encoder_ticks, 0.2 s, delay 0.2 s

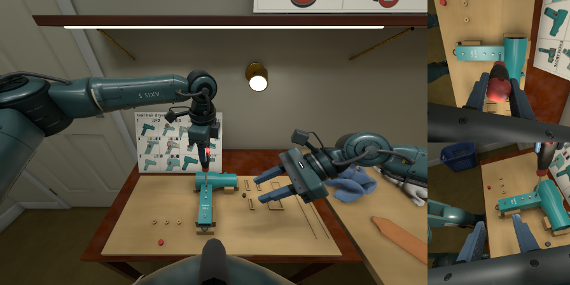R joints 83 75 -85 133 -61 49 -44, 326 -119 979, 1 77 -64, 100 0 0, 42. L joints 102 19 -93 92 -79 90 -30, 450 29 983, 0 0 -100, 97 -23 0, 31. Torso joints 349. Base. Head 0 38. Camera 116 0 1290, 79 0 -61, 0 -100 0
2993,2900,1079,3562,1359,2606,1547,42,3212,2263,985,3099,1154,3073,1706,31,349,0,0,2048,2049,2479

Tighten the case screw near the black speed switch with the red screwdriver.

2993,2900,1079,3562,1359,2606,1547,42,3189,2267,1011,3097,1138,3095,1318,0,349,0,0,2048,2049,2480
